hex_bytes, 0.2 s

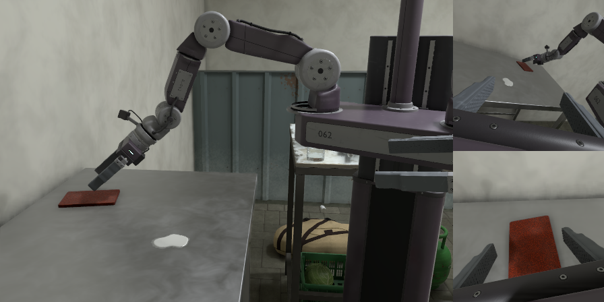R -359 373 1024, -76 64 -13, -17 0 99, 110. L 264 198 606, -84 17 52, 49 -19 85, 110. Camera 1318, 0 28 96, 100 1 0

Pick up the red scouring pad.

7CF7F6900800800800000800800800800800800000
